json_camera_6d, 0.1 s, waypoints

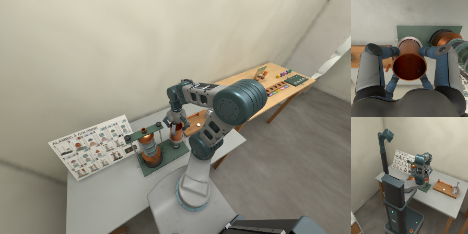R 5 63 727, 0 66 75, -97 -19 16, 73, tips 0 -46 156, 46 0 157, 0 46 157, -46 0 157. Base. Camera 838, 0 -67 -75
{"arm": {"position": [0.005, 0.063, 0.727], "rotation": [-0.249, 0.723, -0.645, -0.968, -0.189, 0.163], "gripper": 0.073, "thumb": [0.000, -0.046, 0.156], "index": [0.046, 0.000, 0.157], "middle": [0.000, 0.046, 0.157], "ring": [-0.046, 0.000, 0.157]}, "base": [0.000, 0.000, 0.000]}

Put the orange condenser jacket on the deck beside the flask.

{"arm": {"position": [0.005, 0.062, 0.727], "rotation": [-0.260, 0.719, -0.644, -0.965, -0.199, 0.168], "gripper": 0.078, "thumb": [0.000, -0.050, 0.156], "index": [0.050, 0.000, 0.157], "middle": [0.000, 0.049, 0.157], "ring": [-0.049, 0.000, 0.157]}, "base": [0.000, 0.000, 0.001]}
